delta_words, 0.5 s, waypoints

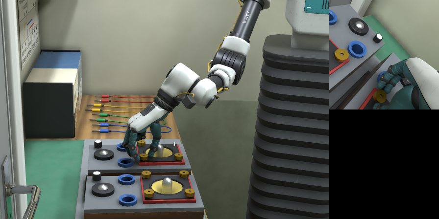R -34 566 1227, 0 100 0, -94 0 -34, 23, tips 14 27 124, 24 66 124, 6 65 125, -10 40 60, -22 40 55. Base. Camera 697, 1 34 94, 100 -4 0

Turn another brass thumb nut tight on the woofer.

R right 0 ccw 23 close 21t502514497i499494499m500493498r500500503l500500502 B500500500
